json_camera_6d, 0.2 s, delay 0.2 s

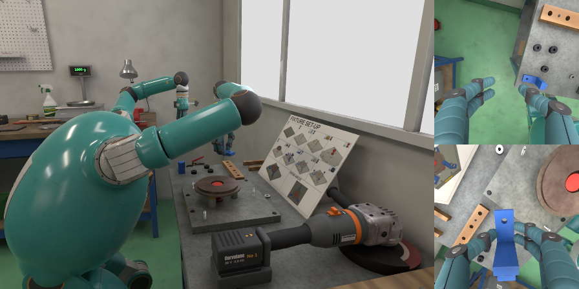R 28 22 1070, 2 97 26, -61 22 -76, 24, tips 0 -23 145, 12 18 146, -12 18 146. L -166 -83 1344, 1 97 25, 38 23 -90, 39, tips 0 29 146, 12 -27 147, -12 -28 147. Base. Camera 455, -1 -97 -26
{"right": {"position": [0.028, 0.022, 1.070], "rotation": [0.793, 0.140, -0.592, -0.608, 0.221, -0.762], "gripper": 0.024, "thumb": [0.000, -0.023, 0.145], "index": [0.012, 0.018, 0.146], "middle": [-0.012, 0.018, 0.146]}, "left": {"position": [-0.166, -0.083, 1.344], "rotation": [0.924, -0.109, 0.367, 0.382, 0.229, -0.895], "gripper": 0.039, "thumb": [0.000, 0.029, 0.146], "index": [0.012, -0.027, 0.147], "middle": [-0.012, -0.028, 0.147]}, "base": [0.000, 0.000, 0.000]}

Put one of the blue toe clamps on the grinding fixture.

{"right": {"position": [0.078, 0.048, 0.986], "rotation": [0.986, 0.022, -0.166, -0.166, 0.253, -0.953], "gripper": 0.009, "thumb": [0.000, 0.000, 0.135], "index": [0.012, -0.002, 0.139], "middle": [-0.012, -0.001, 0.139]}, "left": {"position": [-0.166, -0.083, 1.344], "rotation": [0.924, -0.109, 0.366, 0.382, 0.230, -0.895], "gripper": 0.039, "thumb": [0.000, 0.029, 0.146], "index": [0.012, -0.028, 0.147], "middle": [-0.012, -0.028, 0.147]}, "base": [0.000, 0.000, 0.000]}
